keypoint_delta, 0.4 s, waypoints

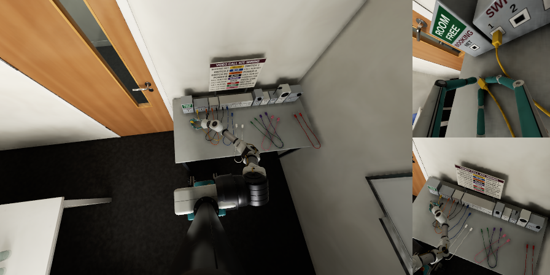R -133 1187 617, -74 53 41, 47 85 -25, 25, tips 0 -19 200, 16 8 199, -17 8 199. Base. Camera 1203, 0 93 36, 100 0 0

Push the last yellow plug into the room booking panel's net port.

R500502500508516496491485505t500511498i489495498m510496498 B500500500
